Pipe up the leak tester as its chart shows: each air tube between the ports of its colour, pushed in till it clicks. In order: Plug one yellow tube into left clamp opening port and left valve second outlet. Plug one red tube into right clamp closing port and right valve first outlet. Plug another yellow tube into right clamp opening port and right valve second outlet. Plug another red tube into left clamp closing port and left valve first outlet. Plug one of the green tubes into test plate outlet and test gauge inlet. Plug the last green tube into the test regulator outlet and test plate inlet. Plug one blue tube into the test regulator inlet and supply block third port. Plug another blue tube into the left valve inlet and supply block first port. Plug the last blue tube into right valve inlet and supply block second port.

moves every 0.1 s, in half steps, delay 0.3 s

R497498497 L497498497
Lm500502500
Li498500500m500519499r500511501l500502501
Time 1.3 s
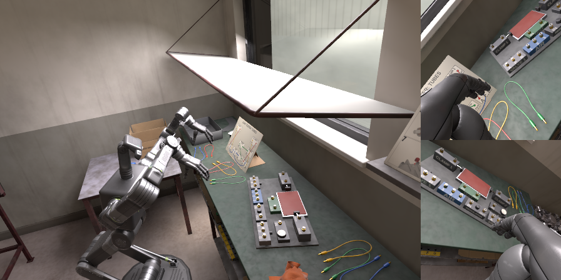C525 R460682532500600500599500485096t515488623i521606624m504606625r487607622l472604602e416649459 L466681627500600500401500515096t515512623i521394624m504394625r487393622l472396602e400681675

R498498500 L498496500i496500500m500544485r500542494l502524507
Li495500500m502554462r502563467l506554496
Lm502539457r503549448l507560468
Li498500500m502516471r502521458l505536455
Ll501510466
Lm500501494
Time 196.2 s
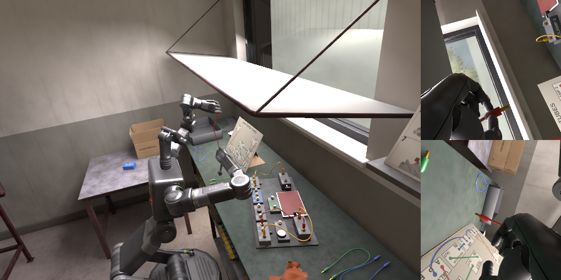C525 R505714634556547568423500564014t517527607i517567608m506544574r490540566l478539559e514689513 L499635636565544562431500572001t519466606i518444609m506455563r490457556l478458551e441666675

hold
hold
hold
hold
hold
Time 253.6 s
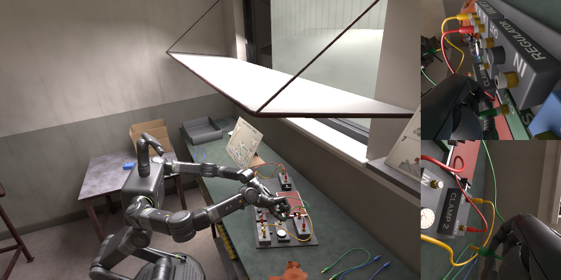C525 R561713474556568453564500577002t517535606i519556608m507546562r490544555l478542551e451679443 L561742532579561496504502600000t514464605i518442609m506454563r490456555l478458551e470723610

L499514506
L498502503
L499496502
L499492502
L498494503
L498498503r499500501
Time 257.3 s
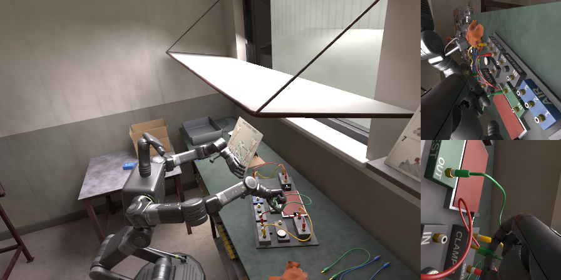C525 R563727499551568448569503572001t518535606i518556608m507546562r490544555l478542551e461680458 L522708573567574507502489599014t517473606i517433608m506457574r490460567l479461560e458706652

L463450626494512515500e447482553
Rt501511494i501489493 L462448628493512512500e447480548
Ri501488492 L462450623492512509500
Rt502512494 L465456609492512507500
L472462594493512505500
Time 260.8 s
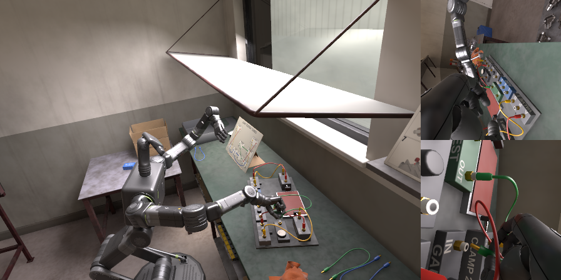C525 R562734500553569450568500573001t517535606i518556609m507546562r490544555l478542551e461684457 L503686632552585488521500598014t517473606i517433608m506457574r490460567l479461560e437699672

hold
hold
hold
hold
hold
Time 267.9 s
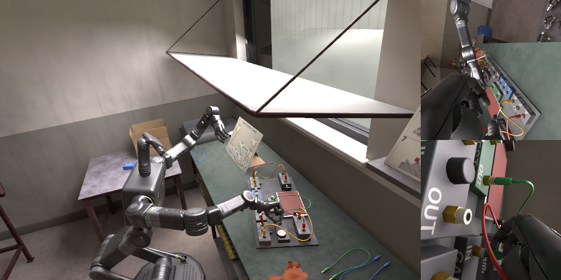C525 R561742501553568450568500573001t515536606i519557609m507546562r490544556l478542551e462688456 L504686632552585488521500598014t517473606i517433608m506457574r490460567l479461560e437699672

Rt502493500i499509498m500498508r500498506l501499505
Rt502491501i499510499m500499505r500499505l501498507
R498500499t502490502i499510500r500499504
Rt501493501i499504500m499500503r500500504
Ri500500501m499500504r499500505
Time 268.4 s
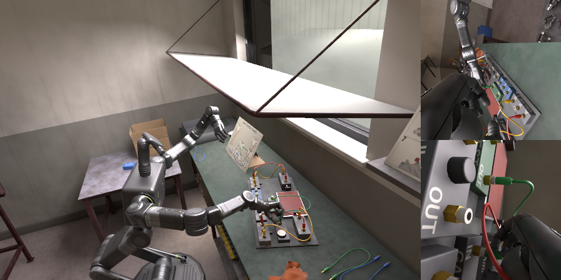C525 R560742501553568450568500573009t517530606i518564607m507543570r490541561l479540557e462688456 L503686632552585488521500598014t517473606i517433608m506457574r490460567l479461560e437699672

Rm500500502r499500506
Rt501500500i500499500m500500503r500500505
Rt500501500
Rt500502500m500501503
Rt500502500m500501503
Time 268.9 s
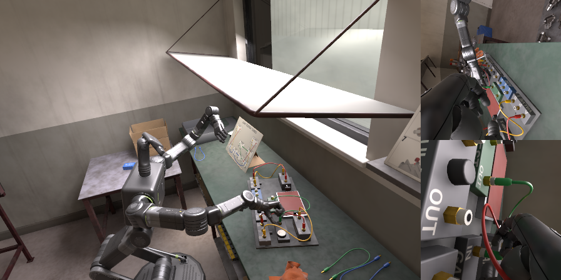C525 R560742501553568450568500573017t518523607i517567608m506543573r490540568l479539559e462688456 L503686632552585488521500598014t517473606i517433608m506457574r490460567l479461560e437699672

Rt500502500
hold
Rt500501499r499500501
R498492499t500501499r499500500e500488504
R495476504
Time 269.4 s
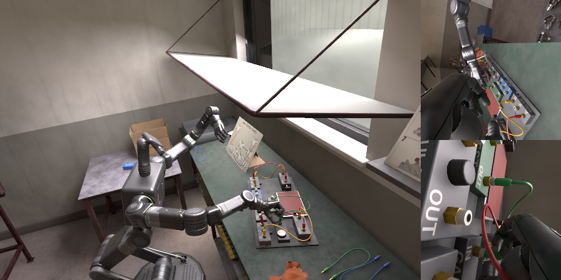C525 R560742501553568450568500573015t518526607i517567608m506543574r490540568l479539559e462688456 L503686632552585488521500598014t517473606i517433608m506457574r490460567l479461560e437699672

R490452513m500501502
R486432520m500500499r500501499
R480412528
R477396533503504499500t500500501r501500498e493448517
R474382529507510499500e490442517
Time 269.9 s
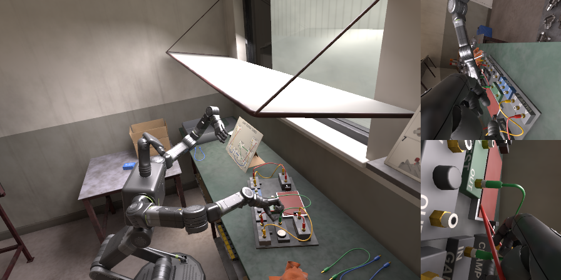C525 R559734504553568450568500573014t518527606i517567608m506544576r489540568l479539559e461683457 L504686632552585488522500598014t517473606i517433608m506457574r490460567l479461560e437699672

R471374518512518500500r500500499e486440517
R465370496514522499500e478440506
R461372475516524500500e471444495
R458372460516524500500e467448488
R459374456516524500500e466452487
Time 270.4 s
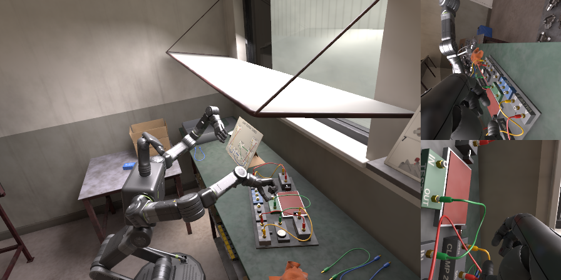C525 R553706509549571449575495566013t518527607i517567608m506544575r490540566l479539559e458669459 L503686632552585488522500598014t517473606i517433608m506457574r490460567l479461560e436699672

R457376450518524501500e463452488
R458382444518524501500
R471414426518524501500
R490460409518524501500
R513524404517522503500
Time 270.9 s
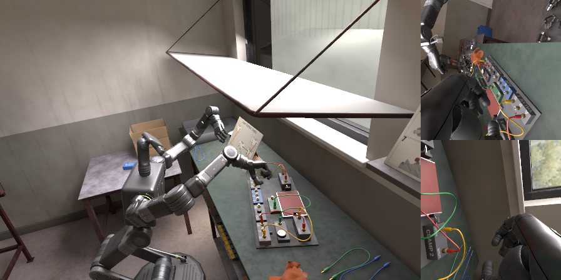C525 R542676498538579452587487547013t518527607i517567608m506544575r490540566l479539559e448657455 L503686632552585488522500598014t517473606i517433608m506457574r490460567l479461560e437699672

R532570412517520503500e502538464
R541592429513516501500e510546471
R539590444512512500500e512542479
R531576458507508499500
R525562464504506500500
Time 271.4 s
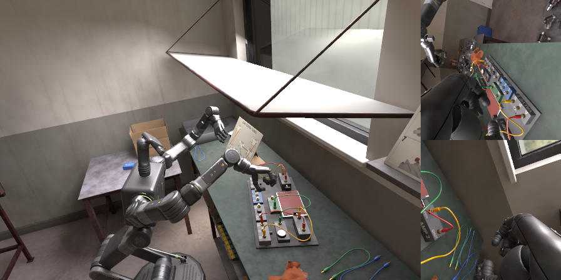C525 R544679479529586457594483530013t518527607i517567608m506544575r490540566l479539559e446660448 L503686632552585488522500598014t517473606i517433608m506457574r490460567l479461560e437699672

R518546473504504500500
R513534482
R506518490
hold
hold
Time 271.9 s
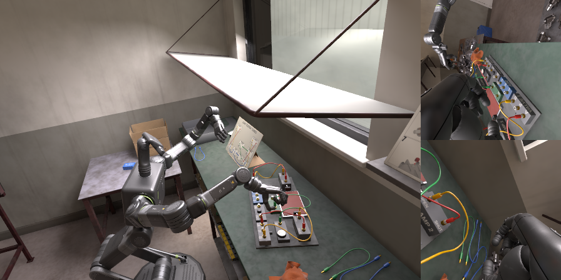C525 R552697470526588461596482523013t518527607i517567608m506544575r490540566l479539559e448670444 L503686632552585488521500598014t517473606i517433608m506457574r490460567l479461560e437699672

hold
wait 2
B504500506
B513502521
B524503539
B532505553
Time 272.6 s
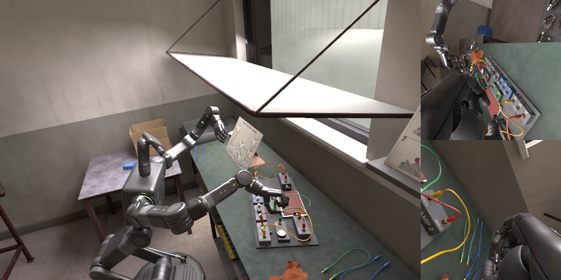C525 R553698470527588461595481524013t518527607i517567608m506544575r490540566l479539559e449671444 L503686633552585489521500598014t517473606i517433608m506457574r490460567l479461560e437699672

R505502503 B538506563
B540507566
B538506563
B532505553
B522503536
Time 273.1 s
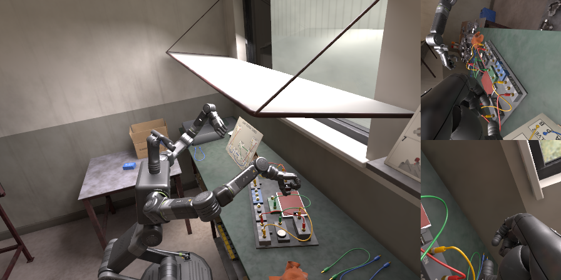C525 R582699508533588467589482541013t518527607i517567608m506544575r490540566l479539559e484671463 L502687658553585499502500600014t517473606i517433608m506457574r490460567l479461560e429699685

B511501518
hold
hold
hold
hold
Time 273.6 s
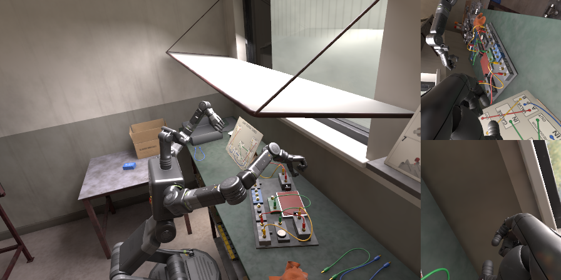C525 R594698534537588470584482551013t518527607i517567608m506544575r490540566l479539559e503670477 L498686674553585505491500600014t517473606i517433608m506457574r490460567l479461560e422699691

hold
hold
hold
hold
hold
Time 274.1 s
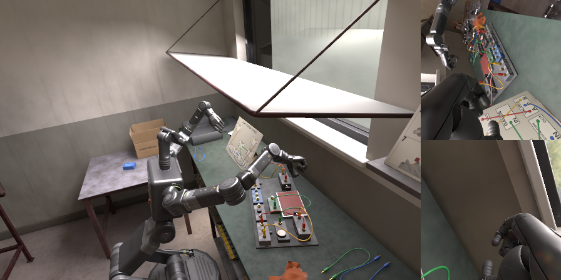C525 R594698533537588470584482551013t518527607i517567608m506544575r490540566l479539559e503671477 L498687673553585505491500600014t517473606i517433608m506457574r490460567l479461560e423699691

hold
hold
E488500
E463500
E429500
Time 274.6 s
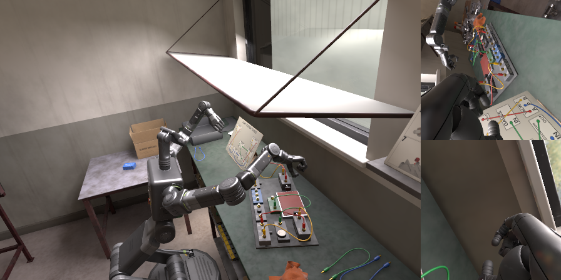C525 R594698533537588471584482551013t518527607i517567608m506544575r490540566l479539559e503671477 L498686673553585505491500600014t517473606i517433608m506457574r490460567l479461560e422699691

E396500
E371500
E357500
E356500
E368500
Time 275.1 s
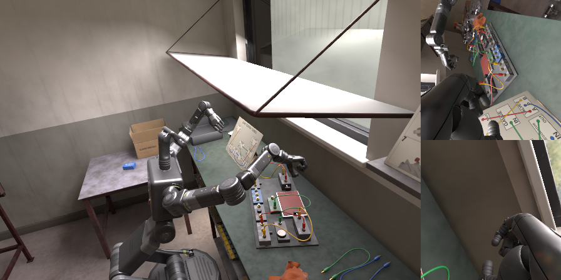C525 R594698533537588471584482551013t518527607i517567608m506544575r490540566l479539559e503671477 L498686673553585505491500600014t517473606i517433608m506457574r490460567l479461560e422699691

E394500
E430500
hold
hold
hold
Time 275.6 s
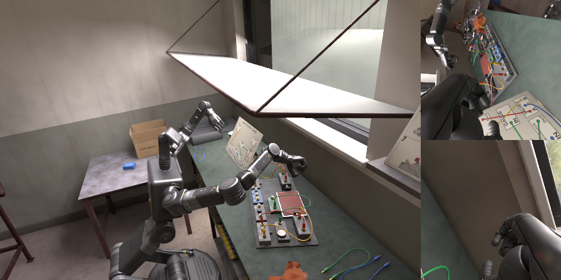C525 R594698533537588471584482551013t518527607i517567608m506544575r490540566l479539559e503671477 L498686673553585505491500600014t517473606i517433608m506457574r490460567l479461560e422699691

hold
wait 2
R499498496
R500500484504504501500
R502504467507510502500
R507510445511516503500
